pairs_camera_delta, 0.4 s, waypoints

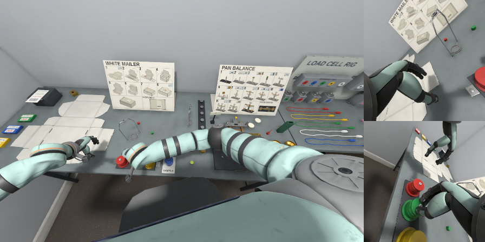R -233 186 589, -1 58 82, -84 -45 30, 13, tips 13 27 104, 17 53 105, 3 53 105. L -409 131 577, -1 58 82, 15 81 -57, 53, tips 12 -6 105, 18 -72 105, 3 -72 105. Base. Head -14 52. Camera 656, 2 -58 -82

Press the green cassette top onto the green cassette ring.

R: position x=+2 y=+3 z=+6 rotation rx=+0.4 ry=+0.5 rz=-0.2 grip=+3 thumb thumb_x=+0 thumb_y=-2 thumb_z=+1 index index_x=+0 index_y=+1 index_z=+0 middle middle_x=+0 middle_y=+1 middle_z=+0 | L: position x=+0 y=+0 z=+0 rotation rx=+0.1 ry=+0.2 rz=-0.1 grip=+1 thumb thumb_x=+0 thumb_y=+0 thumb_z=+0 index index_x=+1 index_y=+0 index_z=+1 middle middle_x=-1 middle_y=+0 middle_z=-1 | base forward=+0 left=+0 turn_left=+0.0 | head pan=+0.2 tilt=+0.0
